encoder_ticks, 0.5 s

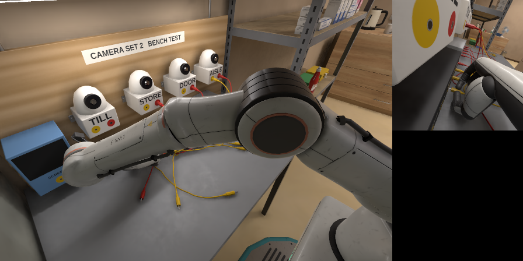R joints -34 54 69 159 -97 2, 728 197 815, 37 -20 -91, -5 -98 19, 0, tips 24 52 154, 26 78 157, 9 64 88, -15 61 78, -32 60 71. Torso joints 438. Base. Camera 240 401 1344, 55 -55 -63, -71 -71 0
1662,2657,2831,3853,943,2067,0,24,52,154,26,78,157,9,64,88,-15,61,78,-32,60,71,438,0,0,2048

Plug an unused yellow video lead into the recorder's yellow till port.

1659,2670,2809,3860,926,2084,0,30,78,139,32,54,141,9,64,88,-15,61,79,-31,60,72,438,0,0,2048
